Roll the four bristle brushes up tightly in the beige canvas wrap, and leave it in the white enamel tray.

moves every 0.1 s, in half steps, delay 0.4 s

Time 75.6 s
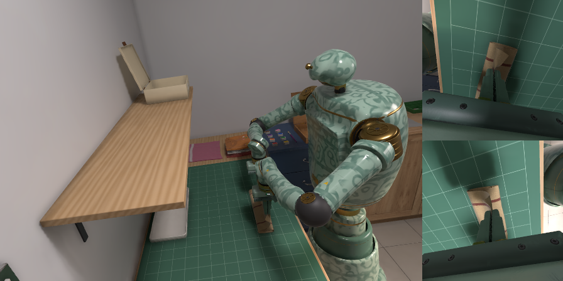C525 R537687505498600500600502501002e547639576 L536689460497600500400497500002e553623389

R537534500500500503500e530534501 L531532500
R528532500e528530503 L525528500500500503500
R517518500499500501500 L517516500
R507506501 L506506500
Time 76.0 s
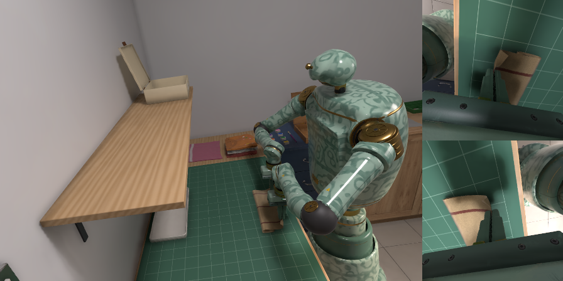C525 R551696506495600500600505500002e552646577 L550697460494600500400494499002e557630388

hold
hold
hold
hold
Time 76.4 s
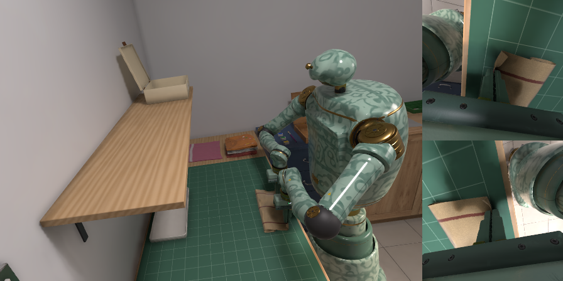C525 R556701506493600500600507500002e557651578 L554702460493600500400493500002e559634388

hold
R500498500500500500524 L500498500500500500524
hold
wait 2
R500496500
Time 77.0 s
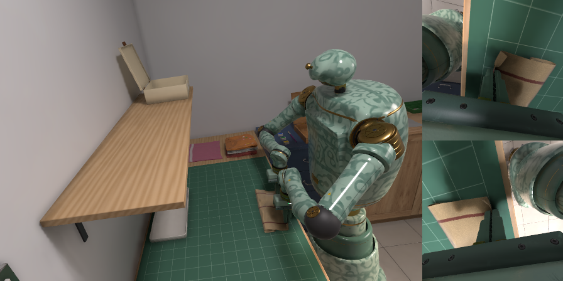C525 R556701506493600500600507501002e558651578 L554702460493600500400493500002e559634388

R501472501 L503486500
R501446504500502500500 L501470499
R500448514500518497500 L500456497e492480494
R500466525500538497500 L499448496
R501480535499552496500 L496450490
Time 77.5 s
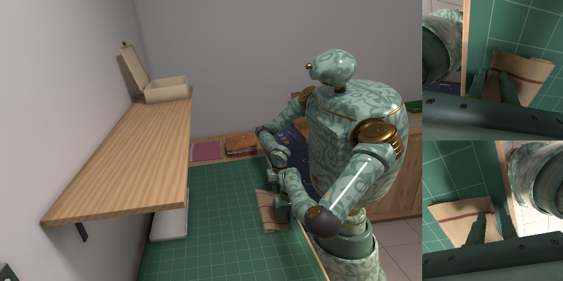C525 R556701506493600500600507501026e557651578 L554702460493600500400493500026e559634388

R501488541499562493500 L493454484
R501492544499564493500 L494464483
R501494541499560493500e524486547 L494474486
R501496527499538496500 L497486492
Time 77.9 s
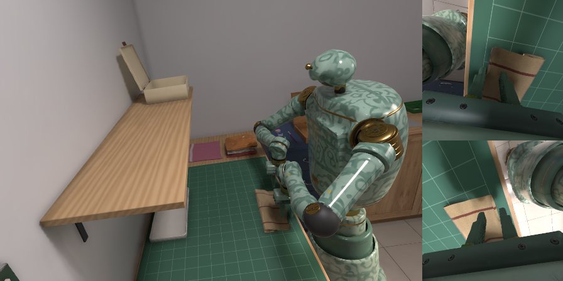C525 R556691509494600500599506486026e553645580 L554693459493600500400493499026e557629386

hold
hold
hold
R500500500500500500500
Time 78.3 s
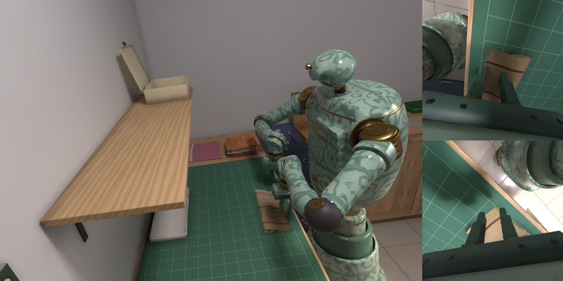C525 R556689518499600500582501443026e556640590 L552685456493600500400493499026e557623383

B501499505
B502496516
B503493528
B505491540
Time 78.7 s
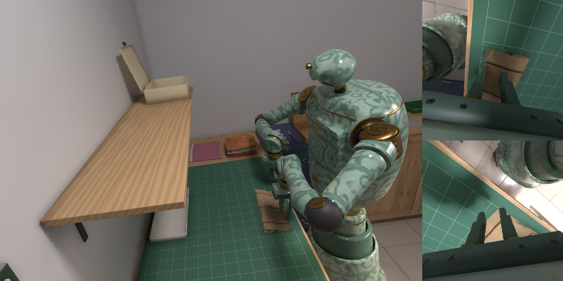C525 R556689519500600500579500438026e557640591 L552684455493600500400493499026e557622383

B506489551
B507486559
B509484566
B509484572
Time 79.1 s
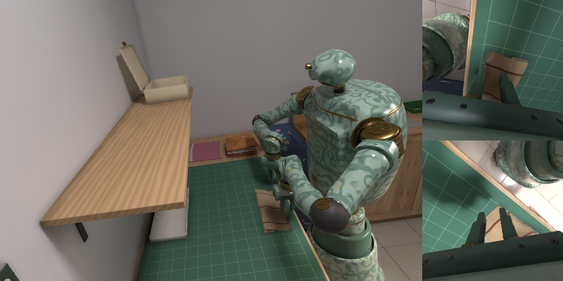C525 R554689517500600500581500442026e551640589 L553684453493600500400493495026e562622381

B509483575
B510483575
B510483573
B509484570
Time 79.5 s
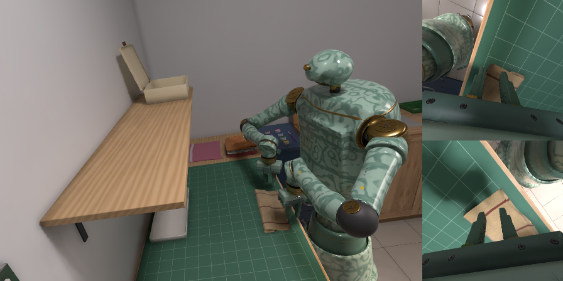C525 R547689509500600500590500457026e531640579 L557684445493600498403493477026e578622376

B508486564
B507487556
B506489547
B505492537
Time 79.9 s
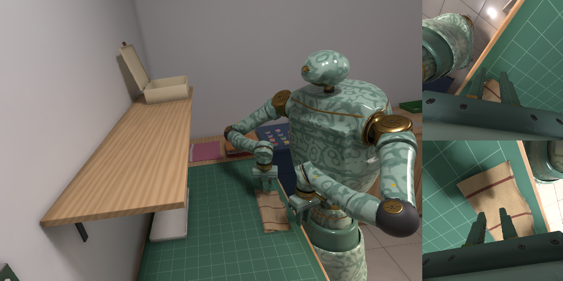C525 R539689496500600500598500479026e508640561 L564684437494600497411493456026e600622374

B503494525
B501497512
hold
hold
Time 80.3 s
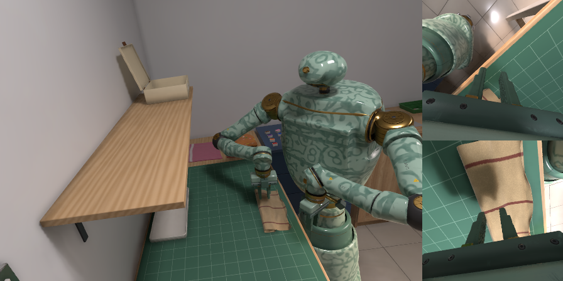C525 R536689485500600500600500496026e494640544 L570684431494600496420493441026e617622376

hold
R497522506500500500533
R494544511500502500500
R494544508
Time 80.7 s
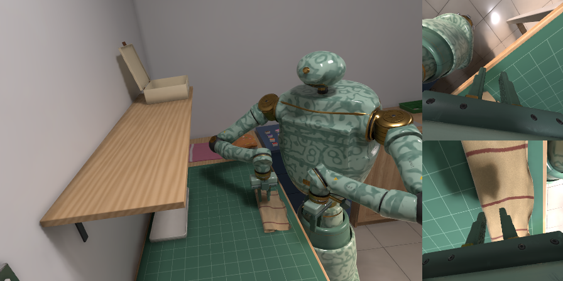C525 R535689482500600500600500501026e490640539 L572684430495600496423493437026e622622377

R497536503
R499532501
R500528503
R501516501
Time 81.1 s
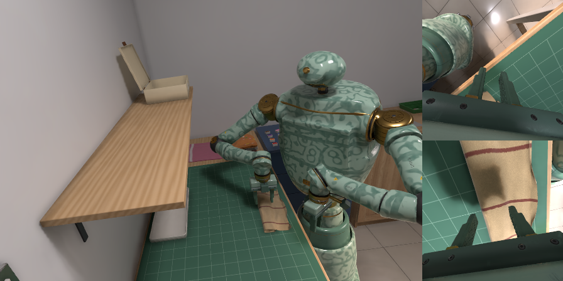C525 R535694483500600500600500500059e492642542 L572684430495600496423493437026e622622377

hold
R500500500
hold
R500500500500500500496
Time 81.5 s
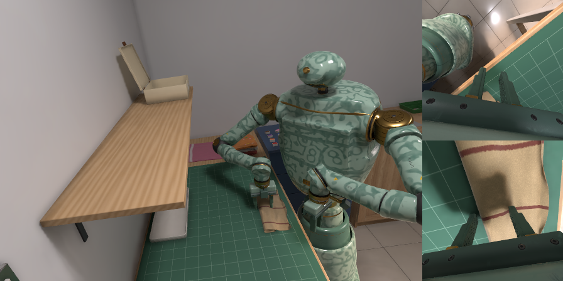C525 R534701484500600500600500500059e495646544 L572684430495600496423493437026e622622377

R503500500
R506500500
R506498500
R506498500
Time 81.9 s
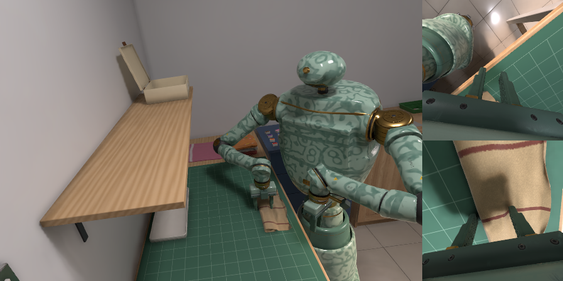C525 R534702484500600500600500500059e495646545 L572684430495600496423493437026e622622377

R504500501500500500496
hold
R500500500500500500496
hold
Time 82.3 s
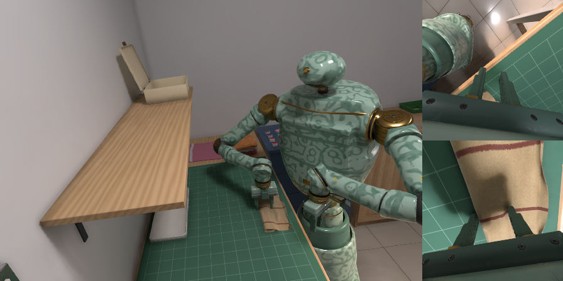C525 R535702484500600500600500500055e495646544 L572684430495600496423493437026e622622377

R500498500500500500496
hold
R500500500500500500496
hold
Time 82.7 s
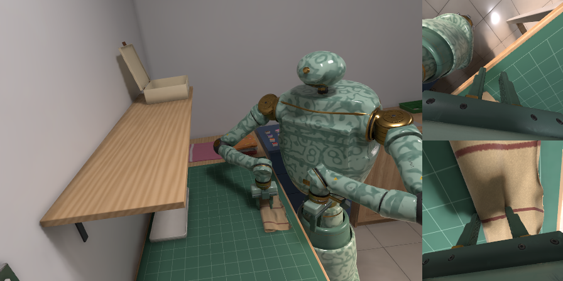C525 R535702484500600500600500500047e495647544 L572684430495600496423493437026e622622377

R501500501500500500496
hold
hold
R500490500
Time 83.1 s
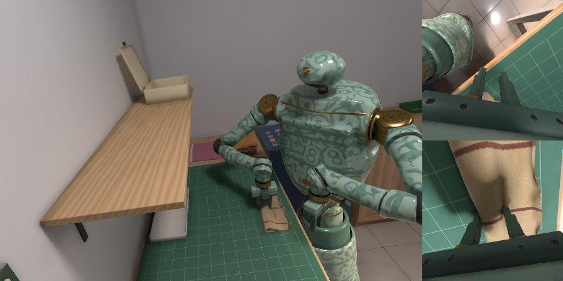C525 R535702484500600500600500500039e495646544 L572684430495600496423493437026e622622377

R500484500
R500488500
R501496501500500500503
hold
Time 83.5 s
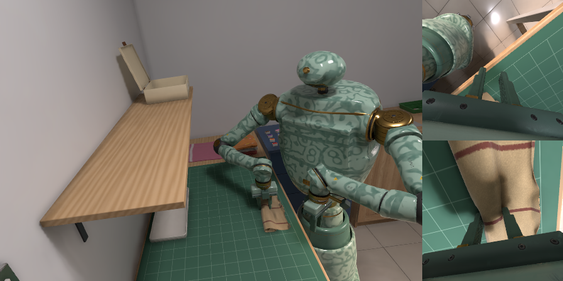C525 R535702484500600500600500500036e495647544 L572684430495600496423493437026e622622377

hold
hold
hold
hold
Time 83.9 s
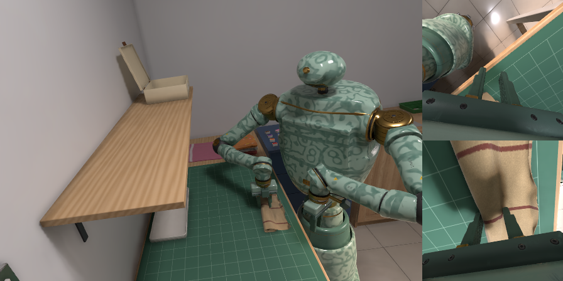C525 R535700484500600500600500500038e494645544 L572684430495600496423493437026e622622377

R500498500500500500497
hold
R500500500500500500497
hold
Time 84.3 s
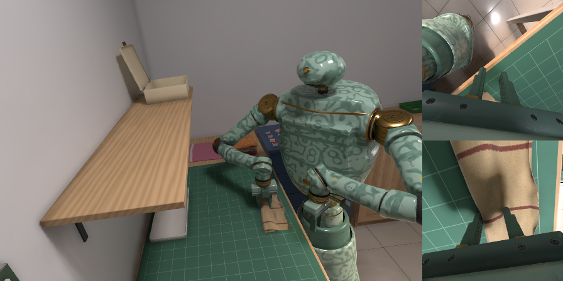C525 R535700484500600500600500500038e494645544 L572684430495600496423493437026e622622377

R501500501500500500497
hold
R500500500500500500497
hold
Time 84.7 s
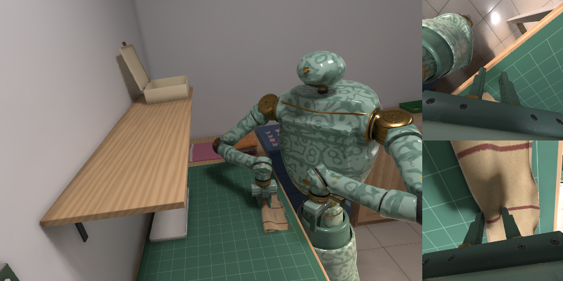C525 R535700484500600500600500500032e494645544 L572684430495600496423493437026e622622377

R500500500500500500497
hold
R500502500500500500497
hold
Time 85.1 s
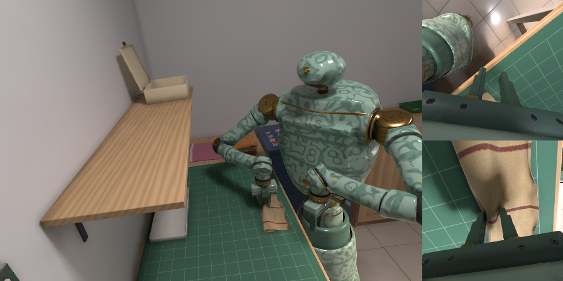C525 R535700484500600500600500500027e494645543 L572684430495600496423493437026e622622377

R501500501500500500497
hold
R500502500500500500497
hold
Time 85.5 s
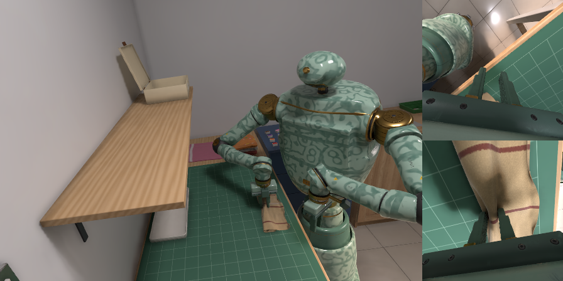C525 R535700484500600500600500500021e494645543 L572684430495600496423493437026e622622377

R500502500500500500497
hold
R500502500500500500497
hold
